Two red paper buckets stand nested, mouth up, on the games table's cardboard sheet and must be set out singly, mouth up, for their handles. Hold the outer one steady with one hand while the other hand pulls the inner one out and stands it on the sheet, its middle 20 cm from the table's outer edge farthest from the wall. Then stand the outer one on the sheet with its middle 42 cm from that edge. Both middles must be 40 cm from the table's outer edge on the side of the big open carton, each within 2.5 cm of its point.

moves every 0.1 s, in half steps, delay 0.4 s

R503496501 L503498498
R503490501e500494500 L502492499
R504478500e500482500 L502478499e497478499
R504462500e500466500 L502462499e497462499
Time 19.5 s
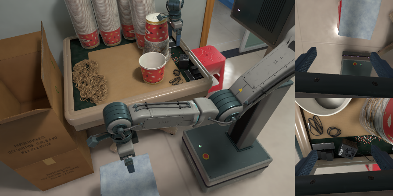C548 R531666516500600500471500596110e566571589 L473663329500600500471500596110e557631354

R505452501e503458501 L504454500e498454501
R505456501e503462501 L504458500e500458500
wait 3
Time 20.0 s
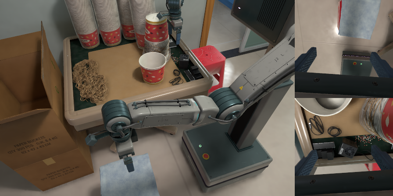C548 R531662516500600500471500596110e566568589 L473659329500600500471500596110e557629354

hold
hold
R503496501
R501498502499498503500e504508500
R495500503500494504500e515520502
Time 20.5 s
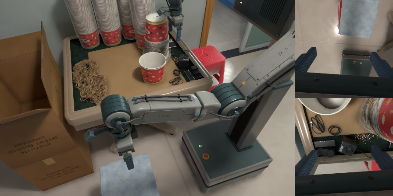C548 R531658516500600500471500596110e567564589 L474655329500600500471500596110e557624354

R490502503501490506500
R484504505501488509500
R482508504502486511500
R478510506503482512500
R475514506504480514500
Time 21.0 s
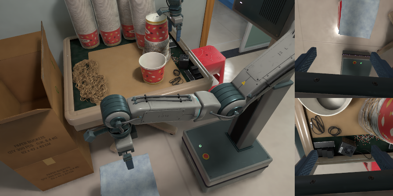C548 R530659516499600500469500595110e567564589 L474655329500600500471500596110e557624354

R474514504507478515500
R472518501507476515500
R473520498508476514500
R473522493510474513500
R474524488511474510500
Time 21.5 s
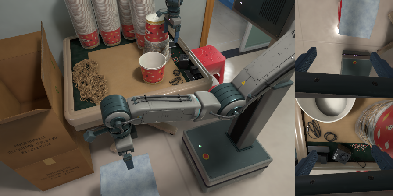C548 R525661517491600501459496591110e575576590 L473655329500600500471500596110e557624354

R477524481510474508500
R480526475510476505500
R483526468511476503500
R485524460510476501500
R488522453509476499500
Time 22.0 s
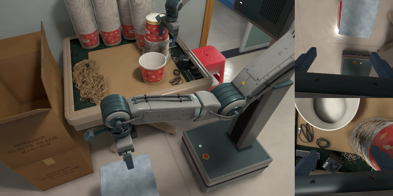C548 R519666516483598504444486582110e588600583 L474655329500600500471500596110e557624354

R491520447508476498500
R493518443506476494500
R498516438505476492500
R498512436504478491500
R500508434504478491500
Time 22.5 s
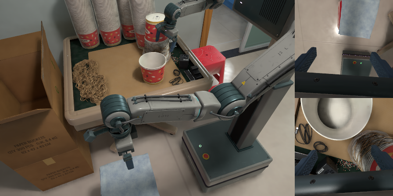C548 R515672509481598508431481569110e596627564 L473655329500600500471500596110e557624354

R502504438502480492500
R502502442499482491500
R504500449499484491500
R502498457499486494500
R503498466499490494500
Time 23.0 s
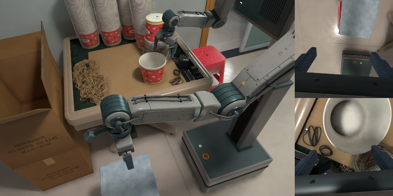C548 R514675497485599508419483557110e598646539 L473655329500600500471500596110e557624354

R503496475498492497500
hold
R503498493500498500500
hold
hold
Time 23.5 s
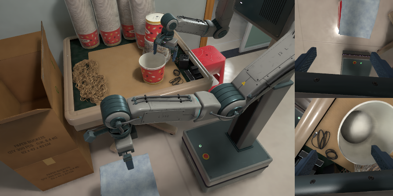C548 R515675488490599506413488548110e597653522 L474655329500600500471500596110e557624354

hold
hold
hold
R503496501
R504494500
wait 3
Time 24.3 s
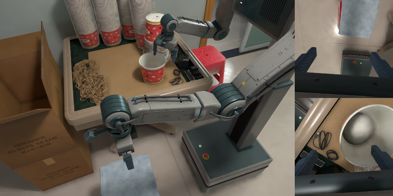C548 R515675486490599505412489547110e597654519 L474655329500600500471500596110e557624354

R503510501500500500460
R502524499500500500460
R502544499500500500460
R502556499
R502564499500500500460
R502564499500500500460
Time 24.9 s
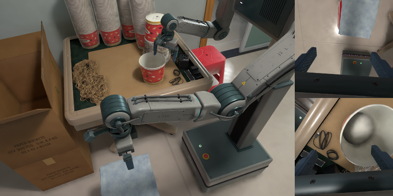C548 R515675486490599505412489547110e597654519 L474655329500600500471500596110e557624354

R502554499500500500471
R503542501
R503526501
hold
hold
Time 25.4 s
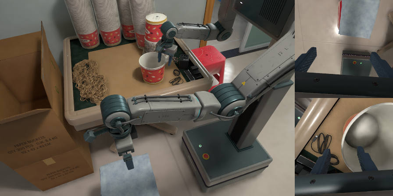C548 R515686486490599505412489547043e601654517 L474655329500600500471500596110e557624354

R502498499500500500465
hold
hold
hold
hold
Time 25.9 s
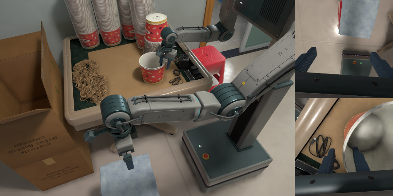C548 R515692486490599505412489547035e603654516 L474655329500600500471500596110e557624354

hold
R501482497498498501500 L507500503503502505500
R500462493497498502500 L510502508506506510493
R500432481489494502500 L518508515510510517500
R502410468483490503500 L525512522515514524488
R500404451473484502500 L531516528518518529500
R500410434466480502500 L536518532519520535494
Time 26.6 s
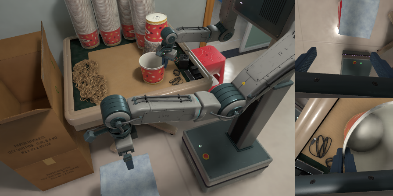C548 R515692486491599505412489547003e603654516 L474655329500600500471500596110e558624354

R498430424460478503500 L537518534520522537500
R499450418458476504500 L539520537523522538495
R501462417456476505500 L538518535523522538500
R501466417454476505500 L539516537523522538494
R501468417454476505500 L539516537523522538500
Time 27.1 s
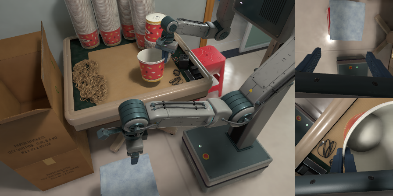C548 R514676479489599491409493541003e598653519 L478658334484598510482487597092e569634353

R499468418455476504500 L540514539523524538494
R500468418455476504500 L541514536523522538500
R500466418455474504500 L541514536523522538495
R501466420454474505500 L542514535523522538500
R501464420455476506500 L543514537524522539494
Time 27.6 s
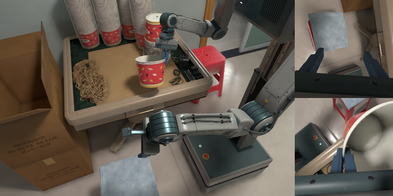C548 R514668462490591460403501526003e594653520 L485662341462588529503470595081e588644351

R502464422456476505500 L543512537524522539500
R504464422455476504500 L543512537523522538495
R504464422455476504500 L542512535523522538500
R503464423455476504500 L542512535521522539494
R502464431458478504500 L544512534521522539500
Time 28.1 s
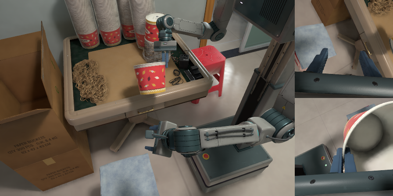C548 R514662445498574433400503507003e592654516 L493666348447569549528459587064e606650347

R502466438463480504500 L545512536523522538494
R503472451470484504500 L547512535523522538500
R504480465478488502500 L547510535523522538495
R502488480 L549510534521522539500
L550510535521522539494
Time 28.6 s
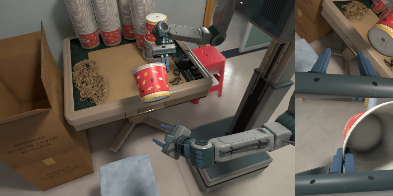C548 R514655429509551414401500489003e589656507 L502669356441545567552458574053e620652346

L548510536523522538500
R501498502498500501500 L546508537523522538494
L540502539524522539500
L534496545522522540500
L527488549521522539500
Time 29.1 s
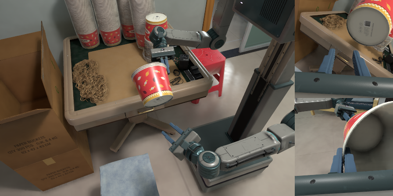C548 R514651422516538409402497481003e587657500 L511672363445518581573464558036e627653348

L520482556521522539495
L514476562523524538500
L507470566522524536500
L502466564521522534500
L499468559517520532497
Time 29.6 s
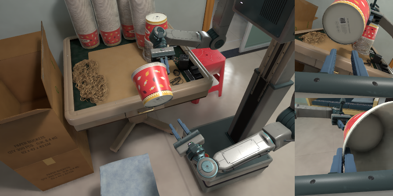C548 R514651422516537409402496481003e587657501 L519672371457491590589478540030e624654353

L499472548514516527500
L500480535509510518500
L503488520506506510500
R504496500
hold
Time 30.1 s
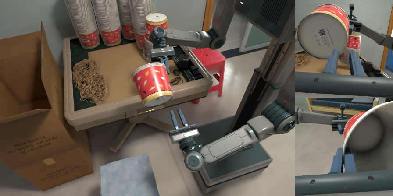C548 R514651422516537409402496481003e588657501 L520667383476468592597497524022e614655361

hold
hold
hold
hold
L503496501
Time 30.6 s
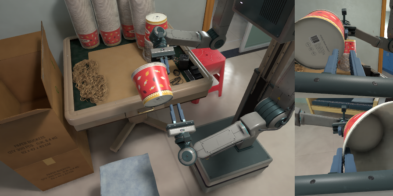C548 R514651422516537409402496481003e588657501 L520665388484462591598504519022e610655365

hold
hold
L503496501
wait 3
L502494511
L500488523
L499484536
L497482542502500499500
L496484540
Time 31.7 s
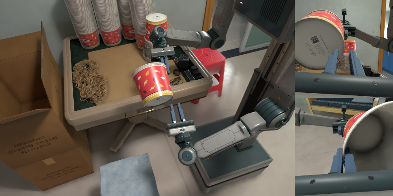C548 R514651422516537409402496481003e588657501 L520665388484462591598504519022e610655365

L496486533
L499490522
hold
hold
hold
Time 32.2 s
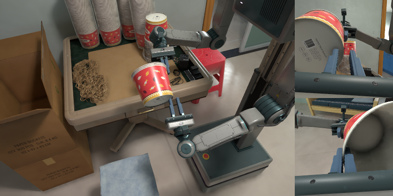C548 R514651422516537409402496481003e588657501 L519662395484462591598504519022e611655369

L501496502500500500478
hold
hold
hold
hold
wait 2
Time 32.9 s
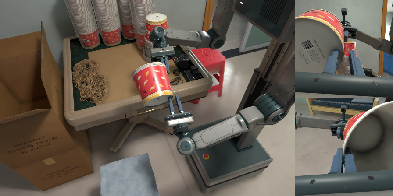C548 R514651422516537409402496481003e588657501 L519661397483462591598503519022e611655371

hold
R502500499500500500521
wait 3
R503498498
hold
R501494506501502502500
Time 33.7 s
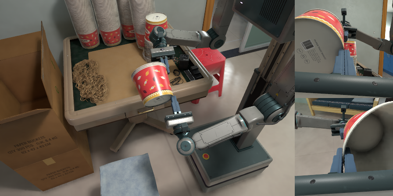C548 R514651423516537409402496481004e587657501 L519662397483462591598503519000e611655371

R500488519499508503500
R497484530499512505500
R497482534499514505497
R497484530499512505500
R500490519
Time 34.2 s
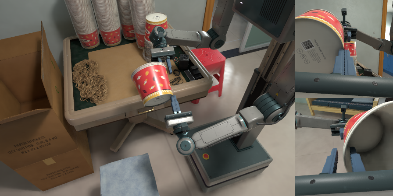C548 R514651423515537409402496482024e588657501 L519661397483462591598503519000e611655372

hold
hold
hold
hold
hold
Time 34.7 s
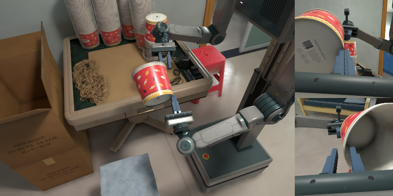C548 R513648428507537407401493490021e590655510 L519661397483462591598503519000e611655372

hold
hold
R500498500500500500479
hold
hold
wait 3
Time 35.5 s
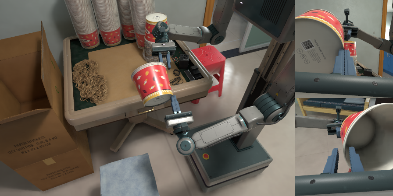C548 R513649428507537407401493490021e590655510 L519661397483462591598503519000e611655372

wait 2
R497492514
R493484530
R486474553
R479466574
R473458594
